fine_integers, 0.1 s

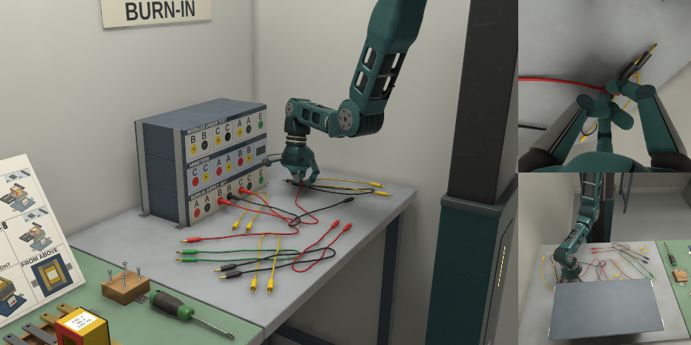R 431 -206 876, 8 -45 -89, 15 -88 46, 19, tips 0 30 106, 10 6 150, -11 6 150. Base. Camera -317 1080 1441, 54 -77 -34, -82 -58 -1
43094,-20556,87621,26586,2189,545,1896,0,2956,10594,1009,583,14998,-1050,606,14991,0,0,0

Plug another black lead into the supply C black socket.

43749,-19874,89075,26314,4747,1152,1953,0,2952,10611,-1093,-619,13433,1045,-591,13420,17,0,0
